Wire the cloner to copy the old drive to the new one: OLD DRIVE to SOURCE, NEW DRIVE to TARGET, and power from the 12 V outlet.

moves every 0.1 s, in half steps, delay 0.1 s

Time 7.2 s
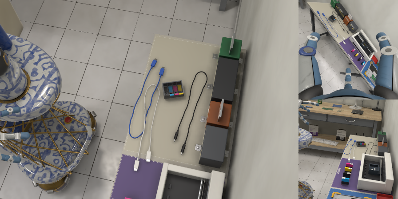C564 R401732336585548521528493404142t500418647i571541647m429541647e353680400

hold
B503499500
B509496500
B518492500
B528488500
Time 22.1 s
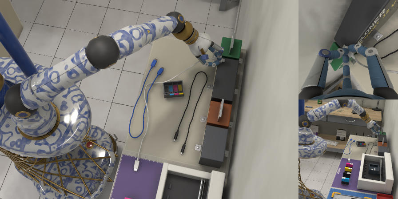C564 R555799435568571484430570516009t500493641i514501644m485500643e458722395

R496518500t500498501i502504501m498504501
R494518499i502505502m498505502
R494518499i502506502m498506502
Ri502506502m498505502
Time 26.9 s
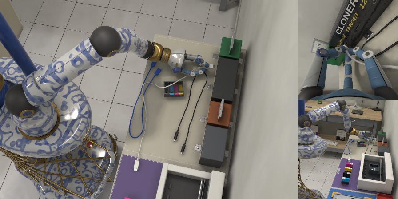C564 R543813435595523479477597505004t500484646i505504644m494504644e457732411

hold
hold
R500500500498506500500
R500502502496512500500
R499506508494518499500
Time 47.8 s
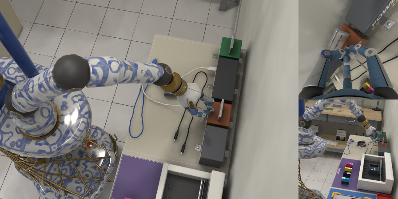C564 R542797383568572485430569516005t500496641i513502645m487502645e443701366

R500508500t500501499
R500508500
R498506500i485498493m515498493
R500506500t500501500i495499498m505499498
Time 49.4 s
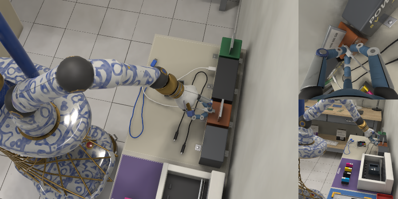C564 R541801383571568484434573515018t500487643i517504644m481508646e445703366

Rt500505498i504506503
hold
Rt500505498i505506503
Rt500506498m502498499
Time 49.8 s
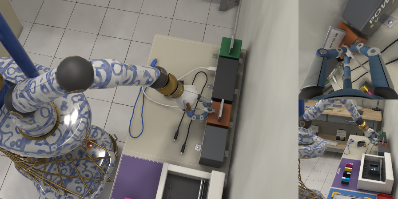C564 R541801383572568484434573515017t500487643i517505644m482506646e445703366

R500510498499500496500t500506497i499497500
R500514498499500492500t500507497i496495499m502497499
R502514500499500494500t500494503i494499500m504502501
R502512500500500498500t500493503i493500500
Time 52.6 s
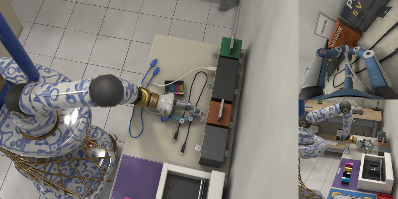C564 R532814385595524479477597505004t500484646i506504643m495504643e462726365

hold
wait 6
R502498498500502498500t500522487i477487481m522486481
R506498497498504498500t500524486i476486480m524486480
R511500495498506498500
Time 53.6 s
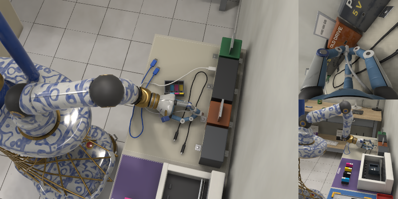C564 R532814385595523479477597505003t500484645i505504643m495504643e462726365

R513500496498506498500i476486480
R511498495m524485479
R508498497
R506500499
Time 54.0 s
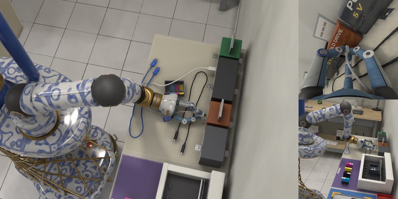C564 R534814384594522475479598505003t500485645i505504643m495504643e463728366

R506502501
R506502501
R506500501
R506502499
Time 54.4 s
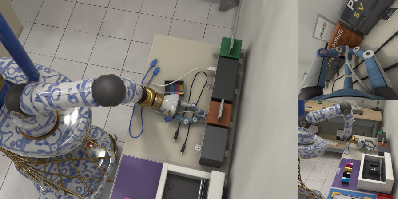C564 R536814384594522475479598505003t500485645i505504643m495504643e463728367

R506504499
R506506499
R508508499
R510508497
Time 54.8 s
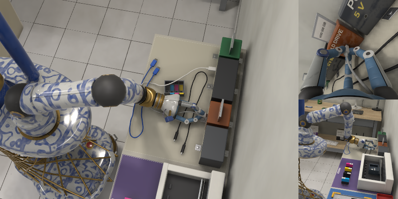C564 R536814384594522475479598505003t500485645i505504643m495504643e463729367

R512506497
Ri476485479
hold
hold
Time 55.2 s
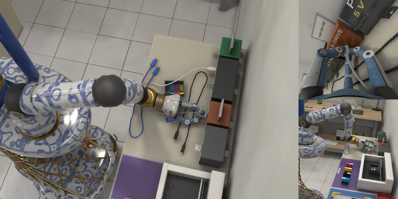C564 R537815384594521475479598505003t500485645i505504643m495504643e463729367

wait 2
R510506497t500527482i472482472m529482472
R513506496t500529481i471482471m530482471
R515504496
R517500494i470481470m530481470
R517504494
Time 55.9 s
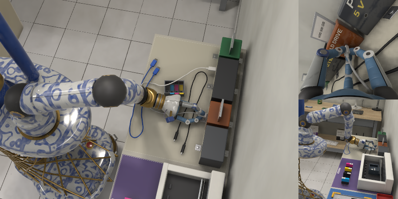C564 R537815384594521475480598505003t500486644i505505643m495504643e464730367

R517510494
R515512496
R513512496
R513510496
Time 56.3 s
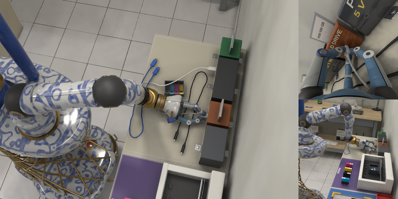C564 R538815383595521475480598505003t500485644i505504643m495504643e464730367

R513506496
R515502496
R515500496
R515504496
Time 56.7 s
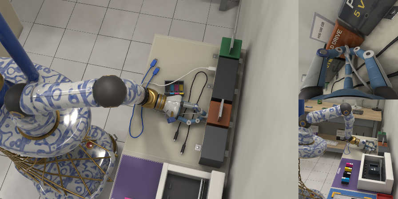C564 R538815383595521475480598505003t500486644i505505643m495505643e464730367

R515508496
hold
hold
hold
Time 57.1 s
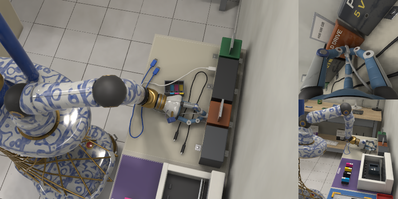C564 R538815383595521475480598505003t500486644i505505643m495505643e464730367

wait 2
R506506497t500523486i475484477m525484477
R500504500t500518491i481487485m519487485
R496502500t500512494i487491491m513491491
R492500501t500509497i492494495m508494495
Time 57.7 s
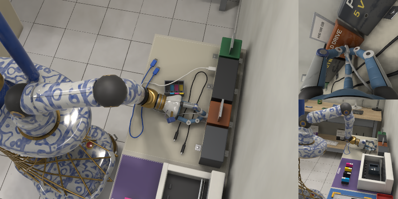C564 R538815384594521475480598505004t500485645i505504644m495504643e464730367

Rt500507497i494495496m506495496
Rt500506498i496496497m504496497
Rt500505498i497497498m503497498
Rt500504498i498498498m502498498
Rt500504498i499498499m502498499
Rm501498499
Ri500498499
Rt500503499
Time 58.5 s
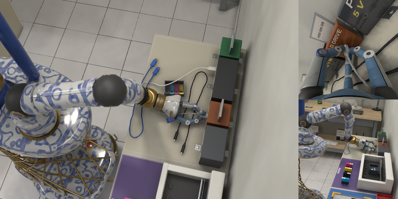C564 R537815384594522475479598505007t500482646i507505645m493505645e463729367

Ri500499500m500499500
Rt500501499i503501500m497501500
Rt500496500i509504502m490505502
Rt500493500i513507502m486507502
R498500500i512506502
hold
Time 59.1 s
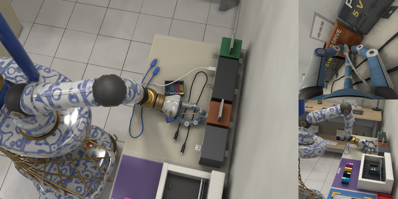C564 R537815384594522475479598505025t500477646i516510646m484510646e463729367

hold
hold
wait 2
R498500502
R496500501
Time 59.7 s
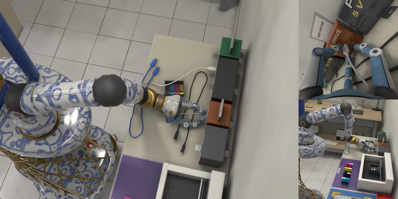C564 R537815384594522475479598505034t500475646i522512647m479512647e463729367

R496498501
R496494500
R496486501e495492493
R494470501
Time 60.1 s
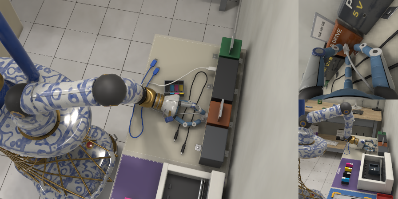C564 R536815384594522475479598505034t500475646i522512647m479512647e463729367

R491456505
R486446512501504506500
R483442520504506513500
R480444530507510521500
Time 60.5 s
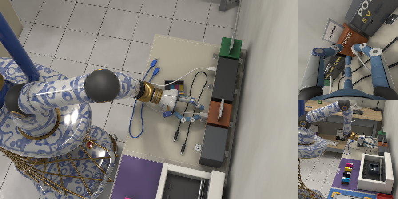C564 R534806386593525474476597506034t500475646i522512647m479512647e459721367

R479452538511512528500t500502500i497498499m503498499
R478460550512512534500t500508500i492495499m508495499e454442515
R477468554512512534500t500512500i490494500m510494500
R477476556512514534500t500503499i495498498m504497498
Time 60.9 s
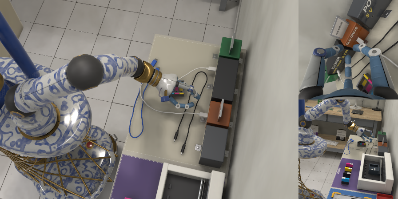C564 R529797394584545470458589516025t500479647i518510646m483510646e450707370

R477482558514514534500t500501500i499500500m501500500
R479488560514514534500t500501500i499500500m501500500
R479494560512514534500t500505499i496497499m504498499
R481502560512514534500t500501500i499499500m501499500
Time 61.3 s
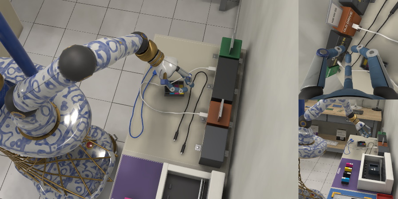C564 R524794407568566468440575528017t500484646i514508646m486508646e445703374

R481508558514512534500t500501500e525526509
R481514556514512534500t500502499i498499499m502498499
R481520554512512534500t500501501i499500501m500500501
R484528552512514534500t500501500i498499500m502499500
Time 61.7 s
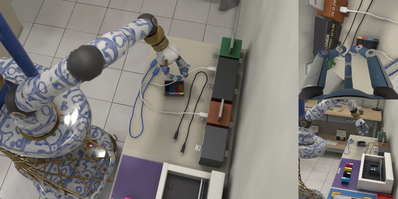C564 R519796419547583470427556540011t500486646i512507646m488506646e450707377

R486538545512514534500t500501500i498499499m502499499
R488548535510512529500t500501500i499499500m501500500
R491554525509508523500t500503499i497498499m503498499
R494556513506504513500t500501500i500500501m500500501
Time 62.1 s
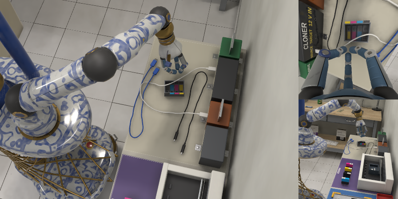C564 R515805428524593474421535551008t500487646i510506646m490506646e457717382

R496554503503502506500t500499501i501501501m499501501
R498546500
R498536498e510520497
R500526496
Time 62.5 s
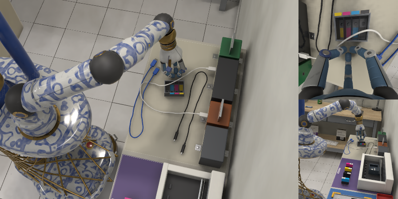C564 R515816429519595475420530553009t500487647i510506646m489506646e461724383

R499518494i501500500
R499510496
hold
hold
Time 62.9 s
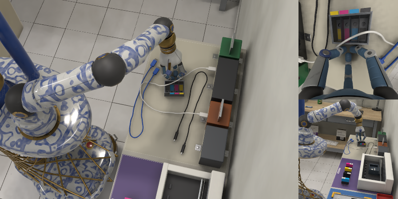C564 R515819428520595475420530553010t500487647i511506647m489507646e462726382

R500498500
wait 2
R499500496
R497502490
R496502483
R494500481
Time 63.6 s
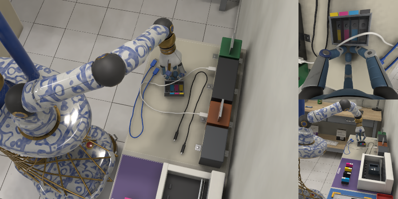C564 R514819427520595475420530553010t500487647i511506647m489507646e462726382

R491498477
R489498474
R489500474
R491500477
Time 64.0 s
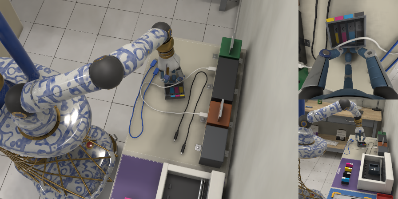C564 R513819423520595475421530553010t500487647i511506646m489507646e461723378

R492500481
R492500483
R496500487
hold
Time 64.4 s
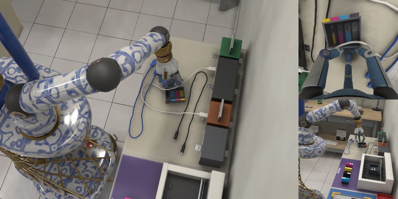C564 R511819419520595475421530553010t500487647i511506646m489507646e460721375

hold
Rt500500499
hold
hold
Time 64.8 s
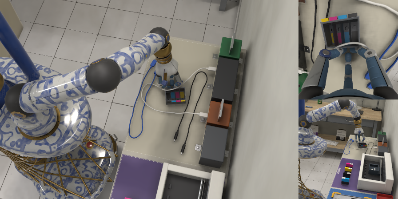C564 R511819418520595475421530553010t500487647i511506646m489507646e460721375

hold
hold
Rt500500501
hold
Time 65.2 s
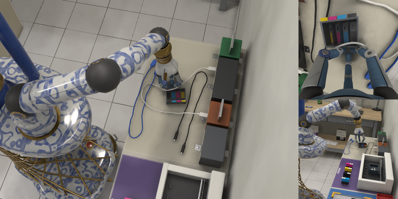C564 R511819418520595475421530553010t500487646i511506646m489507646e460721375

hold
R506498503
R511498505
R516500504
R518500502500502500500
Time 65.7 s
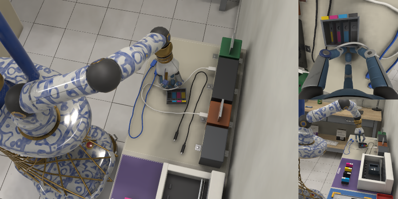C564 R512819418520595475421530553010t500487647i511506646m489507646e460721375

R514500498500506500500
R511500495500512500500
R507500491500516500500
R505500491500518498500e504508499
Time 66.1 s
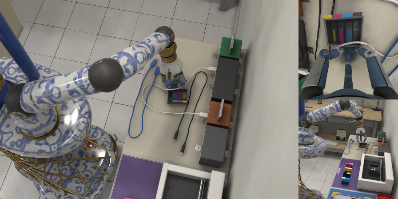C564 R515819418518595474423530556010t500487647i511506646m489507646e461723376

R503500488500518498500
R501500490500518500500
R501500494500514500500
R500500496500508500500
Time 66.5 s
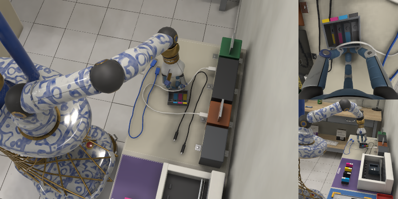C564 R516819416515595473431530566010t500487647i511506646m489507646e462725376

hold
hold
hold
hold
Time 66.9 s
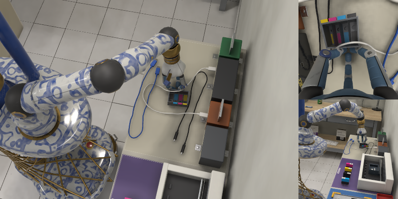C564 R516819416514595472433530568010t500487647i511506646m489507646e462725377

hold
hold
hold
hold
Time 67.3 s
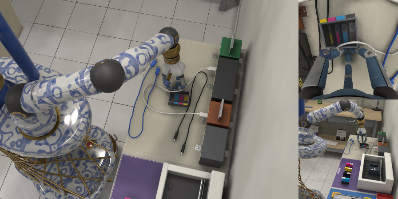C564 R516819416514595472433530568010t500487647i511506646m489507646e462725377

hold
Rt500499499
hold
Rt500499500
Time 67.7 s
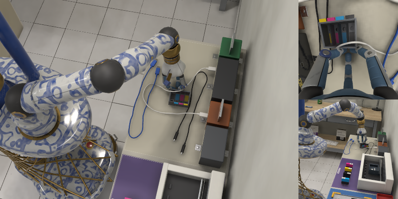C564 R516819416514595472433530568010t500487647i511506646m489507646e462725377

hold
hold
hold
hold
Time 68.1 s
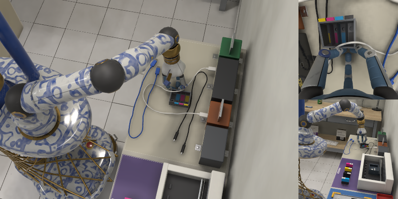C564 R516819416514595472433530568010t500487646i511506646m489507646e462725377

hold
R501492504
R501482506
R503468504504500500500
